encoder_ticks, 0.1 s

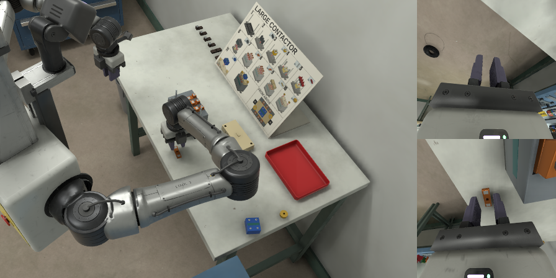R joints 93 31 -105 111 87 -76 14, 458 -92 46, 0 0 -100, 92 -39 0, 27. L joints 114 48 -109 122 103 -81 72, 430 198 175, 0 0 -100, 2 -100 0, 18. Torso joints 230. Base. Camera -124 -655 1188, 48 35 -81, 69 -72 9
3105,2395,851,3316,3040,1179,2206,27,3346,2592,809,3435,3224,1124,2865,18,230,0,0,2048

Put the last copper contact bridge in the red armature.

3092,2396,844,3315,3024,1187,2220,27,3346,2592,809,3436,3223,1124,2865,18,230,0,0,2048
